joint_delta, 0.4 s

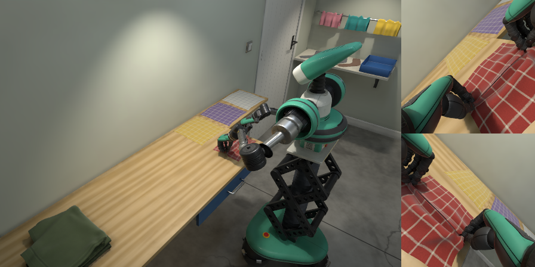R joints 27 20 -55 121 5 -90 48, 394 15 890, 0 0 -100, 98 21 0, 0, tips 13 47 122, 21 50 125, 3 51 125, -12 47 122, -28 49 109. L joints 32 77 -55 133 34 -55 55, 394 222 888, 0 0 -100, -98 20 0, 0, tips 15 -38 125, 22 -51 126, 6 -49 126, -12 -47 122, -28 -49 109. Torso joints 304. Base. Camera -338 1403 1924, 51 -65 -56, -78 -62 1

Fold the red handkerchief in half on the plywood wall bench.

R530476520520520436486500t507533480i498479489m502490495r500500500l500500500 L533522531525569471477500t506458476i496525487m499512493r500499500l500500500 B500500500
